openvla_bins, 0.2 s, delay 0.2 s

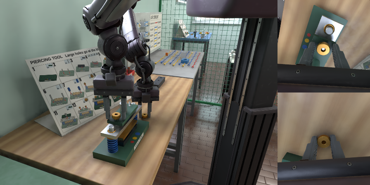R 25 95 838, 0 92 39, 100 -4 9, 26. L -70 68 598, 0 92 39, -100 -2 5, 37. Base. Camera 427, 0 -92 -39

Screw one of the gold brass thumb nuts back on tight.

128 128 128 128 128 128 0 128 128 128 128 54 97 85 128 128 128
